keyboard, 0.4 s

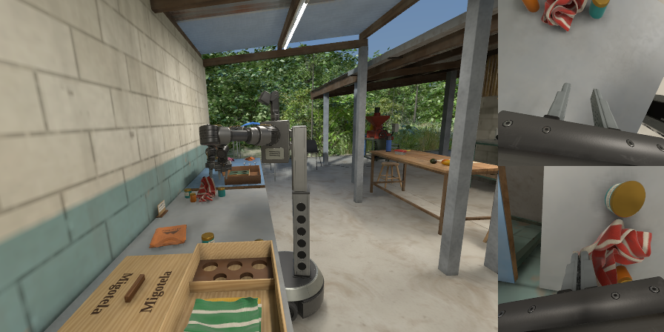R -347 446 1923, -11 99 0, 44 5 -90, 2. L -197 371 1555, -11 91 41, 97 0 25, 34. Base. Camera 602, -1 19 98, 100 5 0

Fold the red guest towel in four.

R> a6 r65 s18 q9 j5 x1
